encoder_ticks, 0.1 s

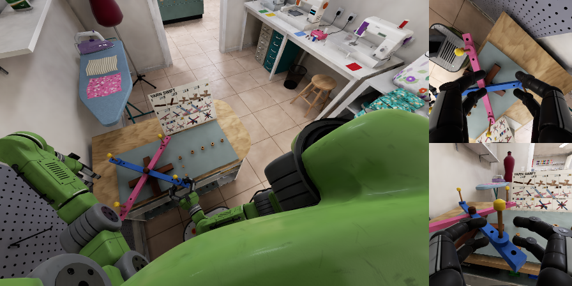R joints -81 -33 39 56 60 84 5, 359 56 138, 98 18 -8, 18 -98 -1, 40, tips 18 -28 131, 18 28 130, -18 28 130, -18 -28 130. L joints 24 -4 72 46 117 152 -51, 493 384 286, 0 0 -100, 81 59 0, 50, tips 18 33 146, 18 -33 147, -18 -33 147, -18 33 146. Torso joints 766. Base. Camera 94 -27 887, 47 -21 -86, -42 -91 0
1124,1669,2488,2685,2736,3003,2106,40,18,-28,131,18,28,130,-18,28,130,-18,-28,130,2324,2007,2865,2572,3377,3773,1466,50,18,33,146,18,-33,147,-18,-33,147,-18,33,146,766,0,0,2048

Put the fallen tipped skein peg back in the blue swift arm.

1118,1611,2528,2734,2747,3008,2072,40,18,-28,131,18,28,130,-18,28,130,-18,-28,130,2323,2011,2842,2593,3373,3777,1463,50,18,33,146,18,-33,147,-18,-33,147,-18,33,146,771,0,0,2048
